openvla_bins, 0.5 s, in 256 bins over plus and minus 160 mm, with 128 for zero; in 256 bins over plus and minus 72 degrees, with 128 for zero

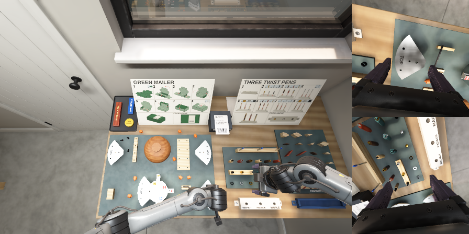R 359 280 732, 0 36 93, -17 92 -36, 94. L 151 377 796, 0 36 93, -100 -1 0, 94. Base. Head 0 69. Camera 1813, 0 -36 -93

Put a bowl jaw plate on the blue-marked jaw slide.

128 128 128 128 128 128 255 128 134 140 128 128 127 255 128 128 128 128 128
